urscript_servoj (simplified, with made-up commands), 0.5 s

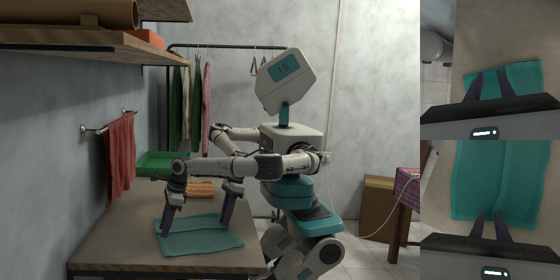R joints 97 -16 -98 88 -98 76 97, 354 189 761, 23 13 -97, 16 -98 -9, 26. L joints 102 47 -108 83 -85 67 43, 592 276 779, 25 -9 -97, 11 -99 12, 40. Torso joints 202. Base. Camera 576 1396 1349, -12 -97 -20, -99 12 3
right: servoj([1.6898, -0.2776, -1.7118, 1.5349, -1.7089, 1.3345, 1.6948])
right: rq_move(203)
left: servoj([1.7765, 0.8117, -1.8801, 1.4546, -1.4856, 1.1768, 0.7571])
left: rq_move(175)
set_torso([0.202])
set_base([0.000, 0.000, 0.0000])

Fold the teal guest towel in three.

right: servoj([1.7001, -0.2946, -1.6882, 1.5072, -1.6888, 1.3450, 1.6721])
left: servoj([1.8004, 0.9210, -1.9059, 1.4985, -1.5154, 1.1951, 0.6954])
set_torso([0.205])
set_base([0.000, 0.000, -0.0005])
